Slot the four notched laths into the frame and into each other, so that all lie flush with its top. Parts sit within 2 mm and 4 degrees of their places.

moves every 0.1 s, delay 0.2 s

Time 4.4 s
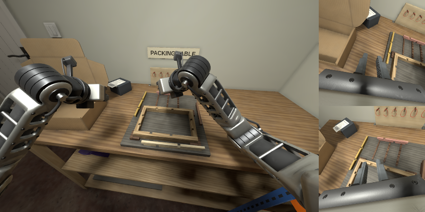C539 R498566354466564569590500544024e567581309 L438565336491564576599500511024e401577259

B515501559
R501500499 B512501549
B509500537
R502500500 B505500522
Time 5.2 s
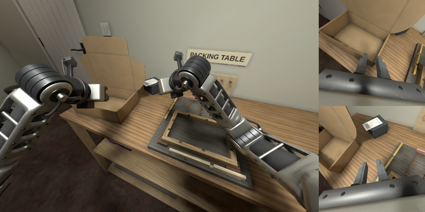C538 R507564349472564571593500537024e572580298 L445564336498564576600500503024e402576262

hold
hold
R502501501499499500500 L502501501
R506502502497497499500e512493501 L506502503500501500500e498495502
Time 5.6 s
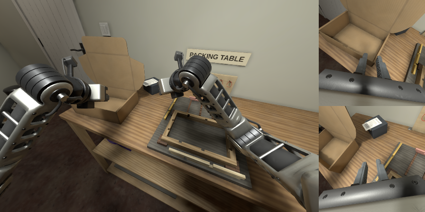C538 R507564349471564571593500537024e572580299 L445564336497564576600500504024e402576262

R516505505493493496500e527482502 L516505507500503500500e497489506
R527507508489489494500e536475501 L527509512500505500500e500487510
R540510512484484491500e535475498 L538512517500507500500e513493516
R549512514481480488500 L546514521500508500500
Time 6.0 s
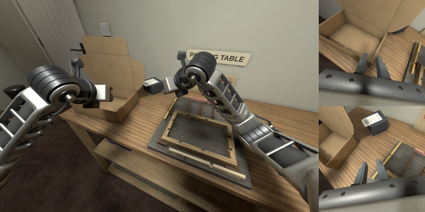C538 R513566352469572561589499546024e582573299 L452566339500564577600500499024e402572265

R554512515480477485500 L551516523501509500500
R555512515481476483500e519461505 L552517523501509500500
R556511515482477481500e517455505 L552517523501509500500
R558510515484478481500e508455507 L553516523501509500500
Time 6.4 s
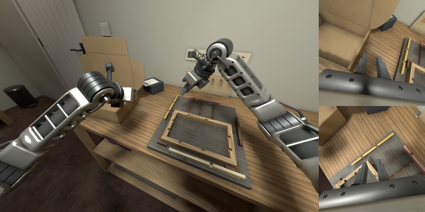C538 R535572358472592527568499573024e592560299 L473573349510564576599500487024e414573273

R552509515488480482500e500462508 L553516523501509499500
R544507513491484484500e496472506 L553517523500510499500
R530505509494489488500e495483505 L552517523500510500500e532487515
R517503505497493493500e496491503 L551516522501509500500e532483514
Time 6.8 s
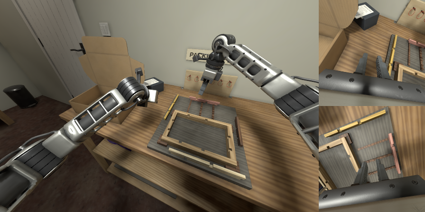C538 R558575364494600502545501589024e594544302 L496581359521564574596500473024e430573280

R507502502e499495501 L545514520501508499500
R502501501e500499500 L538512516500507499500
L525507511500505500500e519489505
L514504506e509490504
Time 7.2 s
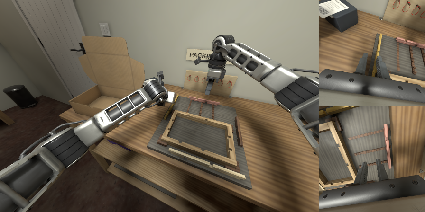C538 R563576366500600500539501592024e593541303 L516587368529563572593500462024e444567284

L505502503501501499500e503495503
hold
L499500501500500500500
L500499500
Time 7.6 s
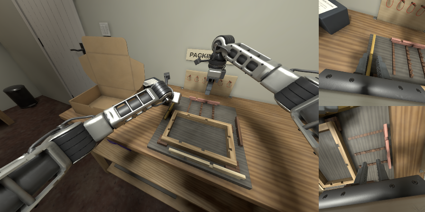C538 R563576366500600500539501592024e593542303 L519588369531563571592500460024e447564286

hold
hold
L501505500
L501511499e499500500
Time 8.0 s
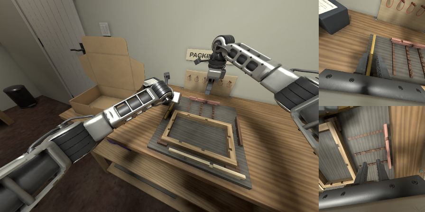C538 R563576366500600500539500592024e593542303 L519588369531563571592500460024e447564286

L501515499e497499500
L500516500e498502499
L500516500
L499515500
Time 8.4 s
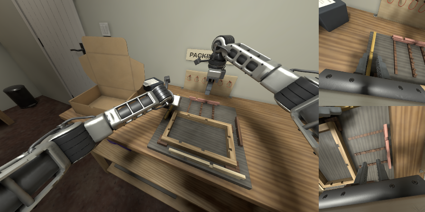C538 R563576366500600500539501592024e593542303 L520594369531563571592500460024e446565285

L500511500
L500508500
hold
hold
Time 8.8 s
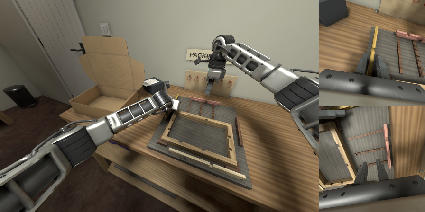C538 R563576366500600500539501592024e593542303 L520599369531563571592500460024e447567285

L500500500500500500476
hold
hold
hold
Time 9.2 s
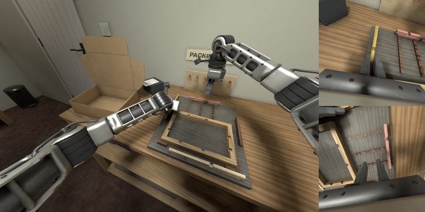C538 R563576366500600500539501592024e593542303 L520599369531563571592500460009e447567285

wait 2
L500495500
L500489500
L500480500
L501475499500501500500
L503479496500505500500
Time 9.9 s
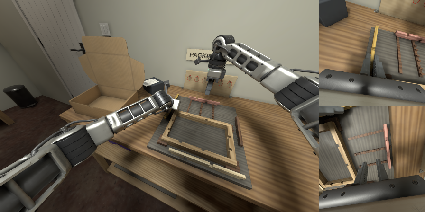C538 R563576366500600500539501592024e593542303 L520596369531563571592500460009e446565285

L506487492500509500500
L510494486500515500500
L514498480500522499500
L517500475500527500500
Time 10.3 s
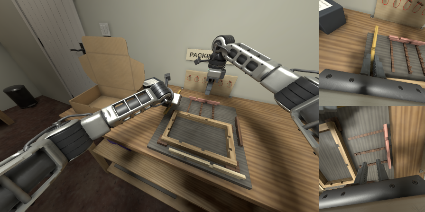C538 R563576366500600500539501592024e593542303 L522588367538563568587500451009e443562286

L518500471500530500500
L519500470500531500500
L518500470500531500500
L518500469500531500500
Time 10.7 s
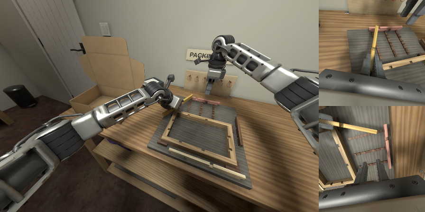C538 R563576366500600500539501592024e593542303 L529588355562563547560500420009e438563286

L517500468500531500500
L516500468500531500500
L516500468500531500500
L515500469500530500500
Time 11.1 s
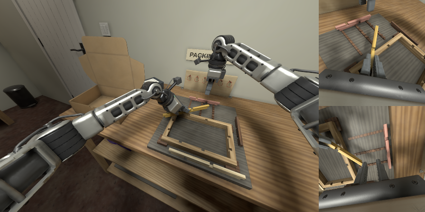C538 R563576366500600500539501592024e593542303 L536588342576563515519500402009e443563286

L513501470500529500500
L510504475500525500500
L508507481500519500500
L505507489500511500500
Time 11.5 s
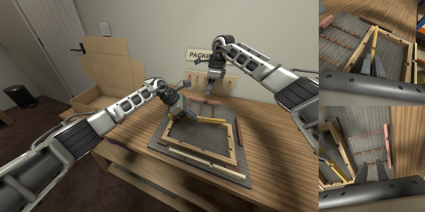C538 R563576366500600500539500592024e593542303 L543588329575563480475500403009e454561286

L502505495500505500500
L500503498501502500500
hold
hold
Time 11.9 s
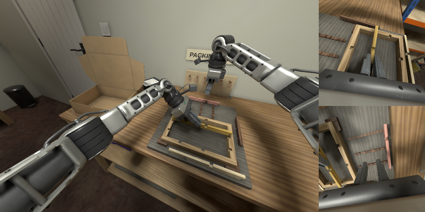C538 R563576366500600500539500592024e592542303 L544591324572563469460500408009e459560286

hold
L500501500
L501503500
L501504500
L501505500
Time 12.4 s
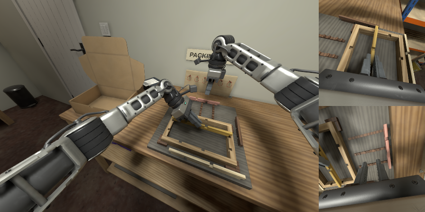C538 R563576366500600500539501592024e593542303 L545592324572563469460500408009e459560286

L500506500
L500506500
L500506500
L500506500
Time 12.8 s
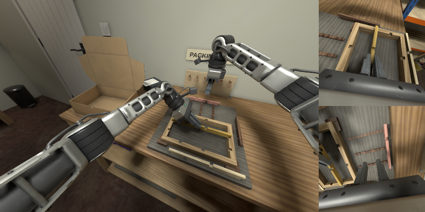C538 R563576366500600500539501592024e593542303 L545594324572563469460500408009e459561285

L500506500
L500505500
L500505500
L500505501
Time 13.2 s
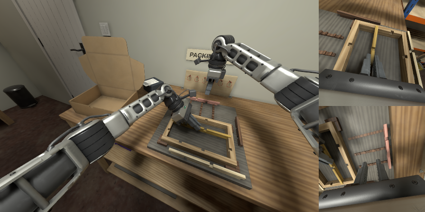C538 R563576366500600500539501592024e593542303 L545596324571563469460500408009e460562285

hold
hold
L500501501500499501511
L500500501
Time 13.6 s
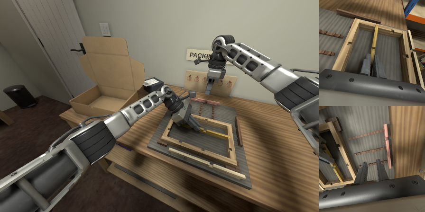C538 R563576366500600500539500592024e593542303 L545597324571563469460500408009e460562285

L500499500500500500500
R500499500 L500499500
hold
hold
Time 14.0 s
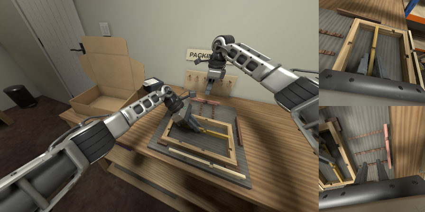C538 R563576366500600500539501592024e593542303 L545597324571563469461500408020e460562285

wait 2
R500502503 L500492500
R500505507 L499483500
R500512515 L498472500
R500518524 L497462498500500500494
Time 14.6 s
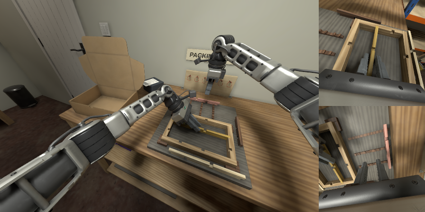C538 R563577366500600500539501592024e591542304 L545595324571563469461500408020e459561286

R501523530 L490458495
R501523531 L481460490
R500517524 L469473484
R500510515 L459487480
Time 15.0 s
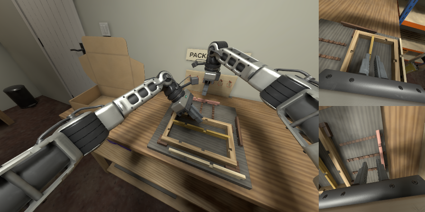C538 R563585377499600499539501592024e579542309 L541579323571563470461500408014e451556288

R501504508 L453496477e450517491
L451499475500500501500e450517486
R500500500 L450501474
L450501475
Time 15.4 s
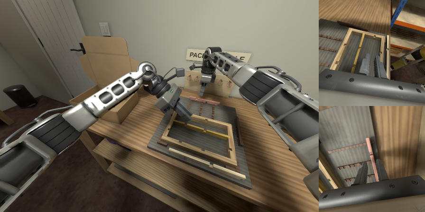C538 R563589383499600499539501592024e572540312 L524573314571563470461501408014e430561285

L450501475
L450501475
L450501475
L450501475499500501500
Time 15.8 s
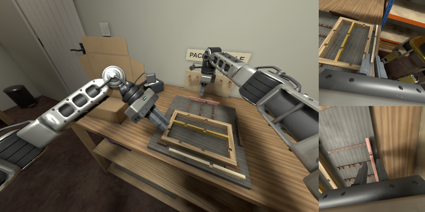C538 R563589383500600500539501592024e572541311 L502573303571564471462501408014e409566275

L450501475
L451501475
L451501475500501500500
L453501477
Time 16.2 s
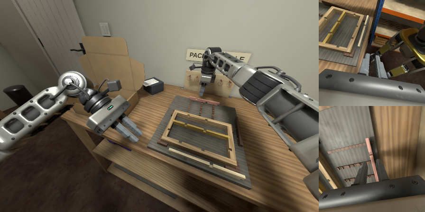C538 R563589383499600500539501592024e572541312 L480573292571565471462500407014e392566259

L460501481500500500500
L469501485
L481500491
L491500496
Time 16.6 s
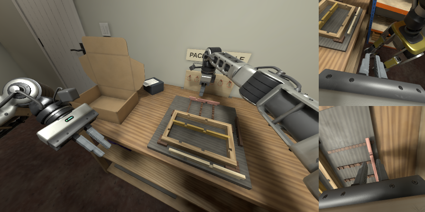C538 R563589383500600500539501592024e572541312 L462573283570565472462500407014e382563243

hold
hold
L500500500
L500500500500500501500
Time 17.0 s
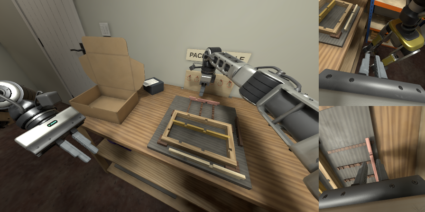C538 R563589383500600500539501592024e572541311 L458573281570565471462500407014e380563241

hold
hold
R500506500
R500511500500501499500
R500515500
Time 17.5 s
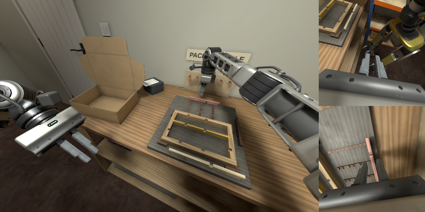C538 R563589383500600500539500592024e572541311 L458573281570566471462500407014e381563241

R500517501
R500517500
R500515500
R500511500
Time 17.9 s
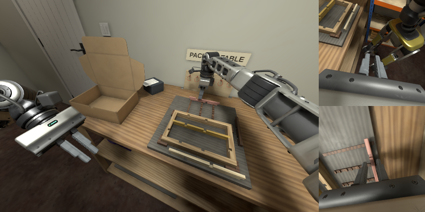C538 R563596383501600499540500592024e572544311 L458573281570566471462500407014e381563242

R500507500
R499503500
hold
hold
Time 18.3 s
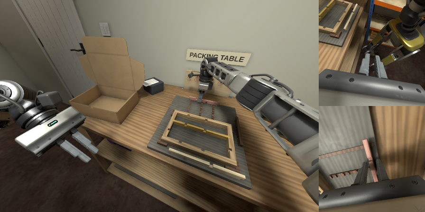C538 R563600383500600500540500592024e572546311 L458573281570566471462500407014e381563241

R500500500500500500476
hold
hold
hold
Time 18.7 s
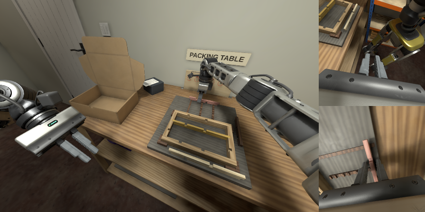C538 R563600383500600500540500592009e572546311 L458573281570566471462500407014e381563241

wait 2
R500495500
R500488500
R500480500
R500477499500499500500
R497483494500496500500
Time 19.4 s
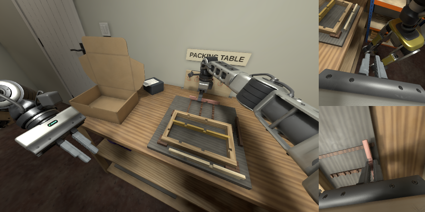C538 R563597383500600500540500592009e572544311 L458573281570566471462500407014e381563241

R493492488500491500500
R488499479500484501500
R483500469500478501500
R479500462499473500500
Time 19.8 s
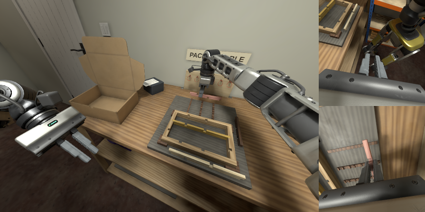C538 R561591379500600500530500595009e581544309 L458573281570565471462500407014e381563242

R476500458499471500500
R475500457499470500500
R475500457499469500500
R475500457499469500500
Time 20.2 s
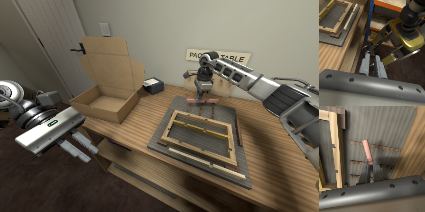C538 R552591363500600501491499600009e592548303 L458573281570565471462500407014e380563241

R475501457499469500500
R475501458500469500500
R474501458499469500500
R475500458499469500500
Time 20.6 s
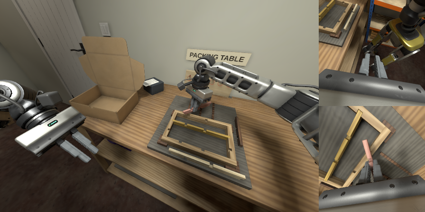C538 R541591344501600501447500585009e597549300 L458573281570565471462500407014e381563241

R476500460499471500500
R481504466499476500500
R485507474499481501500
R490507484500488501500
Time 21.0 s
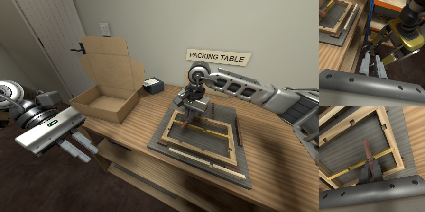C538 R531591326501600501415500553009e596551300 L458573281570565471462500407014e381563241

R495505493500494500500
R498503498
hold
hold
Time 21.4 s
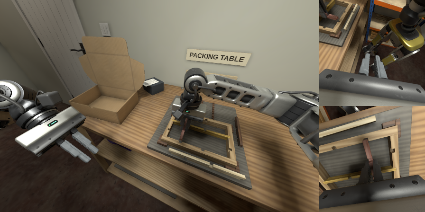C538 R527594320500600500408500539009e595552300 L458573281570566471462500407014e381563242

hold
R500501500
R501502500
R501504500
R500505500
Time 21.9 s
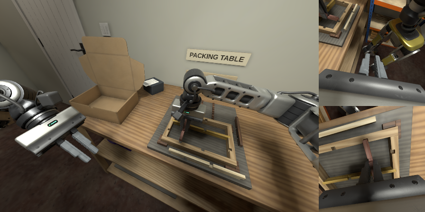C538 R527594320500600500408500539009e595552300 L458573281570566471462500407014e381563241

R500506500
R500506500
R500506500
R500505500
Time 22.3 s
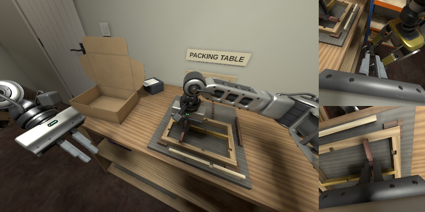C538 R527597320500600500408500539009e595553300 L458573281570566471462500407014e381563241

R500505500
R500506501
R500506500
R500505500
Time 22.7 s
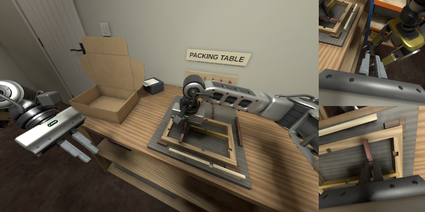C538 R527599320500600500408500539009e595554299 L458573281570566471462500407014e381563241

hold
hold
R500501500500500500511
R500500500
hold
